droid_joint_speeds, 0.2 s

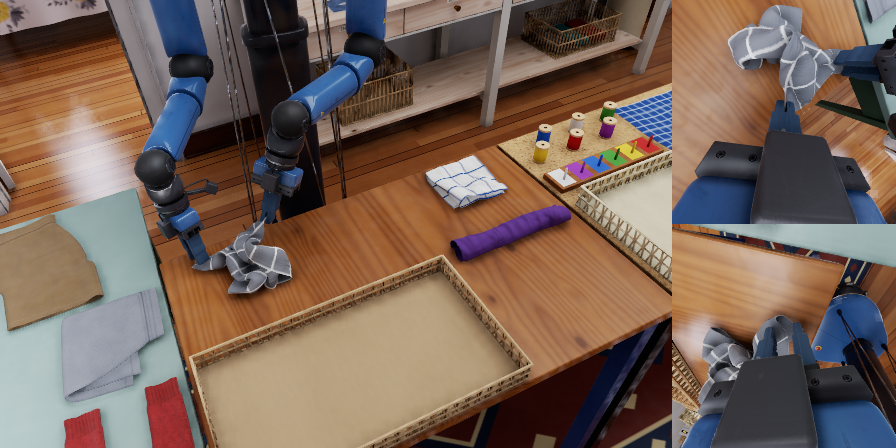R joints 14 -9 97 11 -79 40, 399 -256 25, 21 14 -97, -80 -55 -25, 26. L joints -40 -2 98 9 -73 10, 382 -88 89, 22 -37 -90, -51 -83 21, 2. Torso joints 785. Base. Camera 1243 -28 872, -71 7 -70, 17 98 -7

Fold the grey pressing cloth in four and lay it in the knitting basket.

[0.02, -0.01, -0.10, 0.03, 0.14, -0.06, 0.73, 0.00, 0.00, 0.00, 0.00, 0.00, 0.00, 0.99, 0.000, 0.000, 0.000, 0.00]
